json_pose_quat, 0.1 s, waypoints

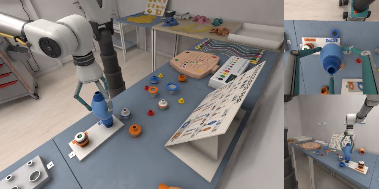R 429 -371 142, 0 0 -100, 53 85 0, 80, tips 0 -46 199, 40 23 200, -41 23 199. Base. Camera 823 -538 540, -52 54 -67, 76 65 -6
{"arm": {"position": [0.429, -0.371, 0.142], "rotation": [0.000, -0.275, -0.961, 0.000], "gripper": 0.080, "thumb": [0.000, -0.046, 0.199], "index": [0.040, 0.023, 0.200], "middle": [-0.041, 0.023, 0.199]}, "base": [0.000, 0.000, 0.000]}

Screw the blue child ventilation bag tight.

{"arm": {"rotation": [0.001, -0.355, -0.935, 0.000], "gripper": 0.078, "thumb": [0.000, -0.047, 0.199], "index": [0.040, 0.022, 0.200]}}
